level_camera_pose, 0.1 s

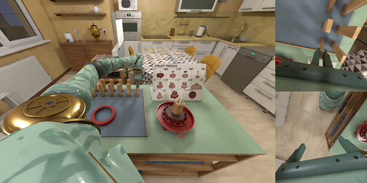R 413 186 -91, 0 100 0, -65 0 76, 110. L 1 441 601, 0 100 0, 0 0 100, 11. Base. Head 50 40. Camera 564, 0 64 77, 100 0 0
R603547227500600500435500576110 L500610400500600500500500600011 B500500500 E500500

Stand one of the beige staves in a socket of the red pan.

L500610400500600500500500600000
